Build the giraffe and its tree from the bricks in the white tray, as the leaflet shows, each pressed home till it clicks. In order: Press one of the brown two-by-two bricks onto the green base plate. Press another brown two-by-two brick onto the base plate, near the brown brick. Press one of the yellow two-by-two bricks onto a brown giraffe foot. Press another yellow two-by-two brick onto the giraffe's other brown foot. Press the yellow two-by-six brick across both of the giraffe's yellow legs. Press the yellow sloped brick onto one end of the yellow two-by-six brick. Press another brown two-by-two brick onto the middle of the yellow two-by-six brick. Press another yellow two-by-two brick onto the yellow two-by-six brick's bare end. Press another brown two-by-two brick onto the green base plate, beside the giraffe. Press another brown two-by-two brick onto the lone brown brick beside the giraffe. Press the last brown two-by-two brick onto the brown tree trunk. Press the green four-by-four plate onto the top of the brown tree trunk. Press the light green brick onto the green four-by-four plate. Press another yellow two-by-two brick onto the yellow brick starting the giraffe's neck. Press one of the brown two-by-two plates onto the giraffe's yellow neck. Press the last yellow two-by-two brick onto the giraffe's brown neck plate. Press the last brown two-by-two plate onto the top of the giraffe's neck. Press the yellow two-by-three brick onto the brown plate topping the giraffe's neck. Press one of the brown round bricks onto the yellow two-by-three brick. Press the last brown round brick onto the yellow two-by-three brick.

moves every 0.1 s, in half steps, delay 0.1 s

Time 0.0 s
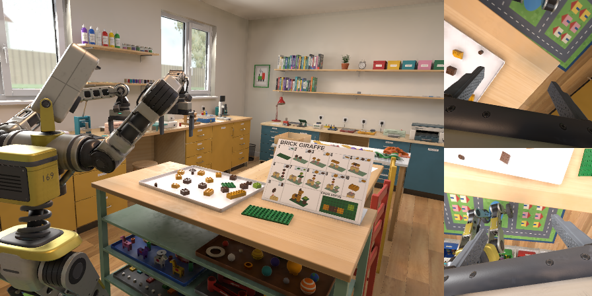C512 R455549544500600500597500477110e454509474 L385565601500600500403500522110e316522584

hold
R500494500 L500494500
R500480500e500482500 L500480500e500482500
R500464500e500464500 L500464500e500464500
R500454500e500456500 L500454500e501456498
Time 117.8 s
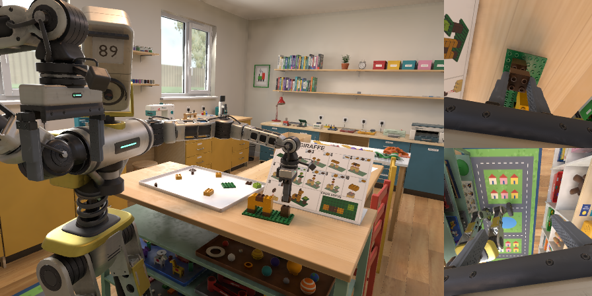C512 R438534370500600500466500406110e368494378 L566607531501600500457500410030e501543562

L500522500
L500516500
L500512500
L500510500
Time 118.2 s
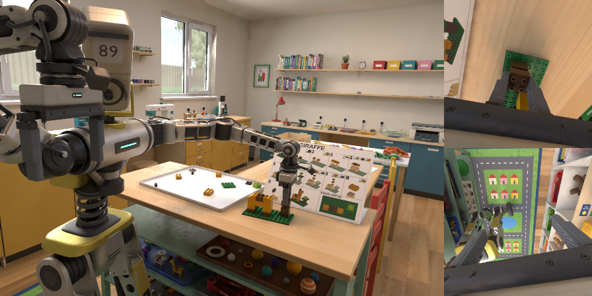C512 R438534370500600500466500406110e368494378 L566612531500600500457500410030e502545561

L500512500
L500514500
L500518500
L500520500
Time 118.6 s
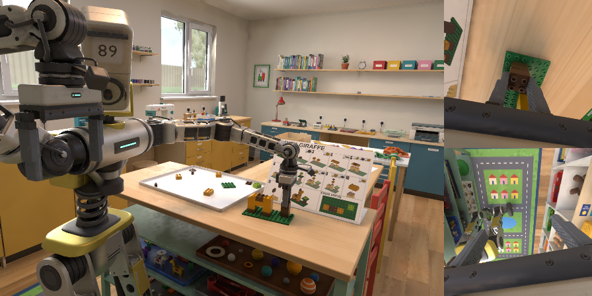C512 R438534369500600500466500406110e368494378 L566613531501600500457500410030e502545561

L500518500
L500516500
L500510500
L500504500
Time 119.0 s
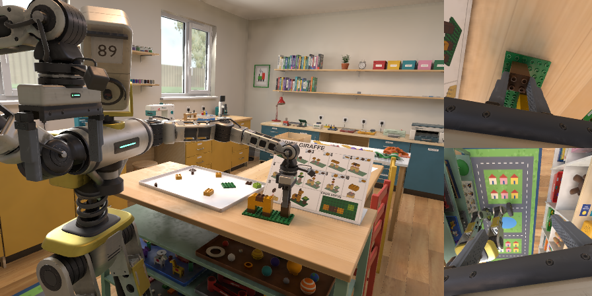C512 R438534369500600500466500406110e368494378 L566613531501600500457500410030e502546561

L500502500
hold
hold
L500502500500500500514
hold
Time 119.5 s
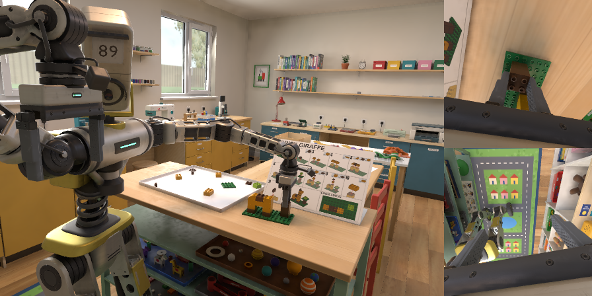C512 R438534370500600500466500406110e368494378 L566613531501600500457500410030e502546561

hold
hold
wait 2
L500474500
L498446504
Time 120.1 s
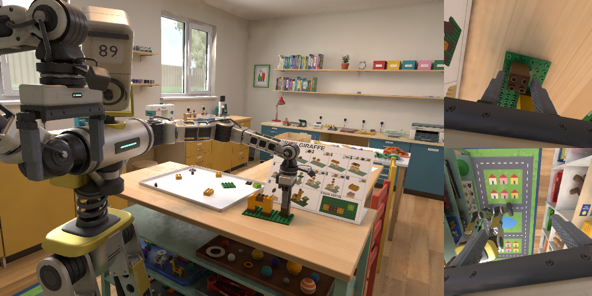C512 R438534370500600500466500406110e368494378 L566613531500600500457500410044e502546561

L491424516500496500500
L478418534500492500505
L461444561499488502500
L448478582499482502511e449486573
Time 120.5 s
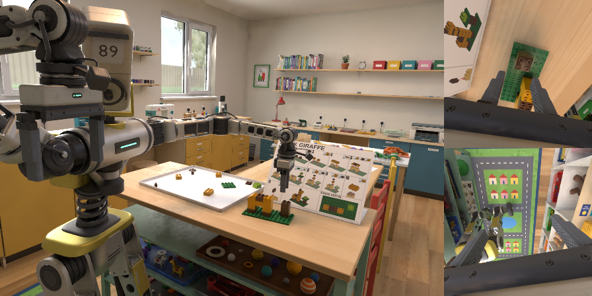C512 R438534369500600500466500406110e368494378 L563597536501600499460500408049e499540566

L442504590502480501500e438502577
L442516590502480501505e435510571
L442522590499480502500
L443522591499480502506
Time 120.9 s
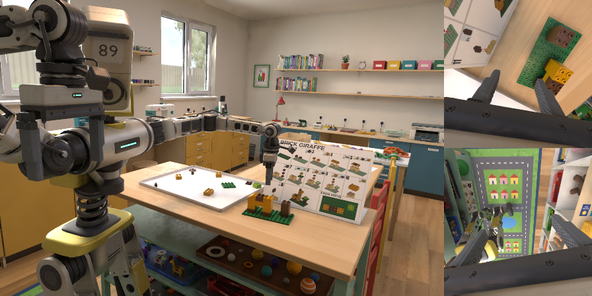C512 R438534370500600500466500406110e368494378 L550598556501600500475500403060e486540583

L443522593500480500500
L442522590500480500506
L442522590501480503500
L442522590501478503505
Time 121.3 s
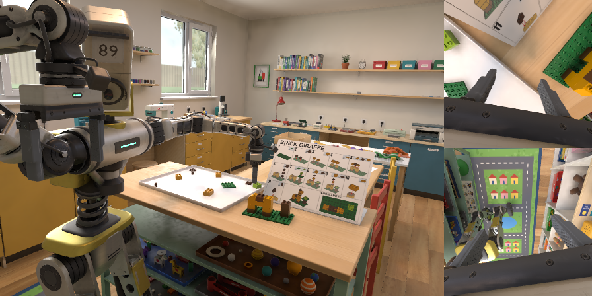C512 R438534370500600500466500406110e368494378 L537603576501600500490500400072e470544595

L442522590500478500500
L443520591500480500500
L443522591500480500500
L442524588500480500500e444518512
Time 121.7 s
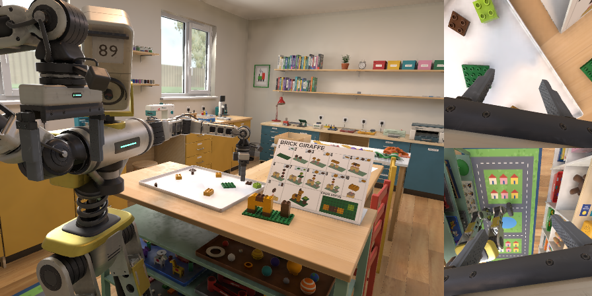C512 R438534370500600500466500406110e368494378 L525608596500600500506500400077e454547601

L447524583502482501500
L453526573502484501500
L464528554500488500500
L478526534500492500500
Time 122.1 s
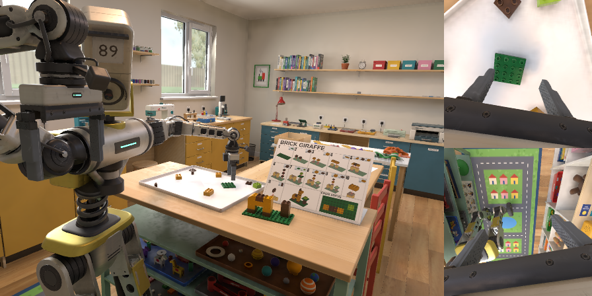C512 R438534370500600500466500406110e368494378 L513613613500600500519500402077e443550603

L491514516
L498504504
hold
hold
L501514498
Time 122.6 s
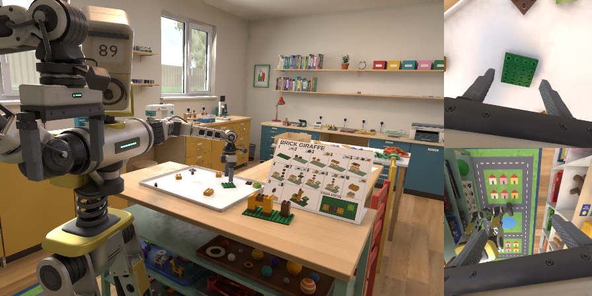C512 R438534369500600500466500406110e368494378 L511616616500600500522500402077e441550603

L501526498
L503528499500498500500
L500526500
L500522500
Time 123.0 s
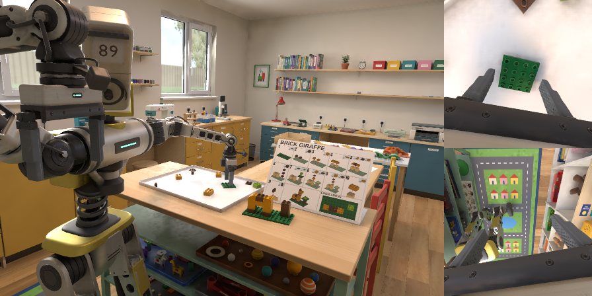C512 R438534370500600500466500406110e368494378 L512621616500600500522500403077e443550603

L500518500e503508499
L500512500
L500508500
L500504500
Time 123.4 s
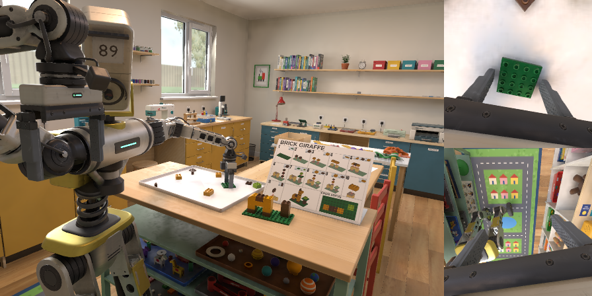C512 R438534370500600500466500406110e368494378 L512625616500600500523500403077e443551603

hold
hold
L500500500500500500460
L500500500500500500460
L500500500500500500460
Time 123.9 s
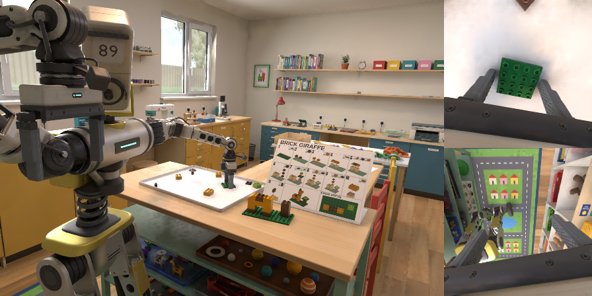C512 R438534370500600500466500406110e368494378 L512625616500600500523500403063e443551603

L500500500500500500490
L500500500500500500490
L500500500500500500490
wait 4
L500476500
L502450495500502500500
L517434473500506500500
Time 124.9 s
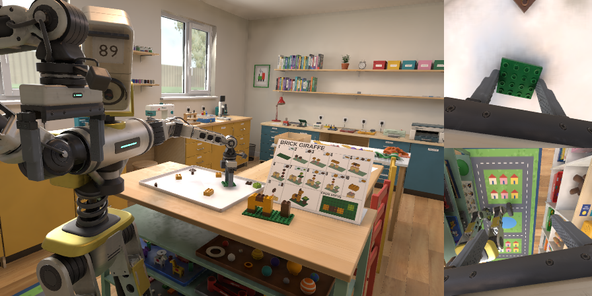C512 R439534370500600500466500406110e368494378 L512621616500600500522500403063e443551603

L532432449500510500500
L546446428499514502500
L552462418499518502500
L556470416500520500500
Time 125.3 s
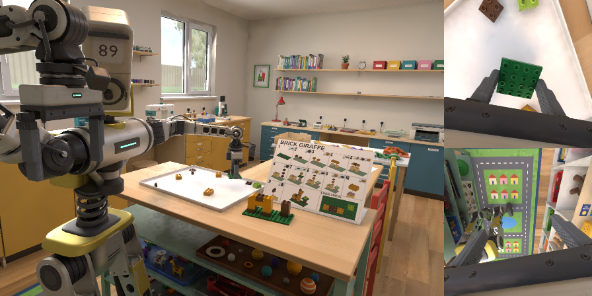C512 R438534370500600500466500406110e368494378 L520608603500600500514500401063e446549603

L555474413500520500500
L555476413500520500500
L555476413500520500500
L557478414498520499500
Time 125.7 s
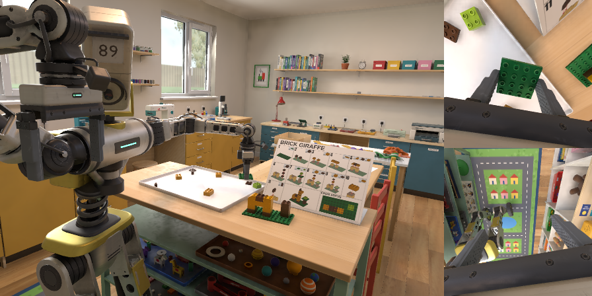C512 R438534370500600500466500406110e368494378 L532603584500600500498500400063e459546599

L557480414498520499500
L556480411500520500500e570480457
L556482411500520500500e570476453
L558486412499522497500e571478446
